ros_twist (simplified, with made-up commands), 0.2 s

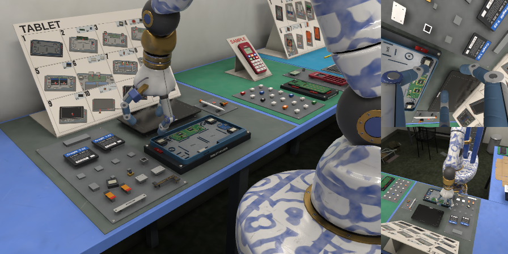R 524 57 64, 22 0 -97, 97 -8 22, 68, tips 0 -42 144, 36 21 144, -36 21 144. Base. Camera -84 497 419, 65 -61 -45, -68 -73 -1

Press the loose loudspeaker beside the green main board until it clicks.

twist: {linear: {x: 0.001, y: 0.000, z: -0.010}, angular: {x: -0.01, y: -0.02, z: 0.00}}
gripper: {position: 0.068}
thumb: {thumb_x: 0.000, thumb_y: 0.000, thumb_z: 0.000}
index: {index_x: 0.000, index_y: 0.000, index_z: 0.000}
middle: {middle_x: 0.000, middle_y: 0.000, middle_z: 0.000}
cmd_vel: {linear: {x: 0.000, y: 0.000}, angular: {z: 0.00}}
